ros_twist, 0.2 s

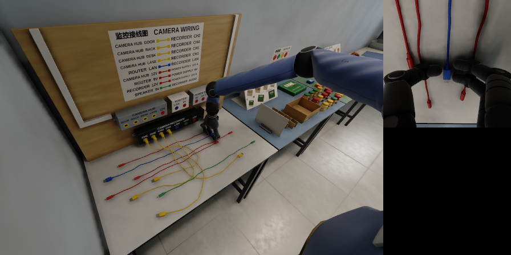R 764 -506 5, -2 -12 -99, 98 -19 1, 20, tips 0 -22 158, 15 21 160, -15 21 160. Base. Camera 288 185 822, 51 -53 -68, -68 -73 6

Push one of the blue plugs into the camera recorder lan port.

twist: {linear: {x: 0.001, y: 0.001, z: -0.002}, angular: {x: 0.00, y: 0.00, z: 0.00}}
gripper: {position: 0.013}
thumb: {thumb_x: 0.000, thumb_y: 0.007, thumb_z: 0.000}
index: {index_x: 0.000, index_y: -0.011, index_z: 0.000}
middle: {middle_x: 0.000, middle_y: -0.009, middle_z: 0.000}
cmd_vel: {linear: {x: 0.000, y: 0.000}, angular: {z: 0.00}}
